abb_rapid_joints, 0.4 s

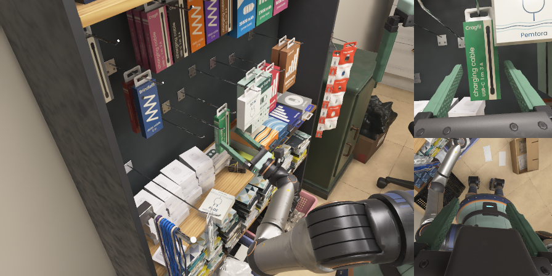R joints 162 -6 -113 58 -15 109 -119, 281 48 604, 0 0 -100, 0 -100 0, 80. L joints 21 18 -37 79 -85 -77 -81, 569 328 236, 66 66 35, 70 -71 0, 71. Torso joints 373. Camera -234 461 930, 76 -5 -65, -11 -99 -5
T_ROB_R: MoveAbsJ [161.8,-6.3,-113.4,57.6,-15.0,108.5,-118.9], vmax, fine, tool0;
T_ROB_R: g_MoveTo 80.0;
T_ROB_L: MoveAbsJ [21.3,18.0,-36.9,78.6,-85.5,-77.1,-80.9], vmax, fine, tool0;
T_ROB_L: g_MoveTo 71.2;
Set_torso [372.7];

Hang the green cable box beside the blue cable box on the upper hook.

T_ROB_L: MoveAbsJ [25.0,18.7,-35.7,72.4,-84.2,-73.8,-77.2], vmax, fine, tool0;
